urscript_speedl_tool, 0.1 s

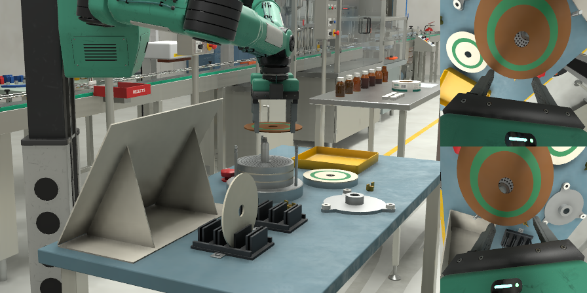R 134 294 1656, 0 100 -1, 100 0 -1, 77. L 136 294 1802, 0 100 1, -100 0 1, 78. Base. Camera 477, 0 20 98, 100 0 0

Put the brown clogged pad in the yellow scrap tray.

speedl(in_tool([0.125, 0.160, -0.008, 0.02, 0.08, 0.18]), a=5) # right
rq_move(77) # right
speedl(in_tool([-0.116, -0.184, -0.009, 0.00, 0.01, 0.18]), a=5) # left
rq_move(76) # left
set_base([0.000, 0.000, 0.00])
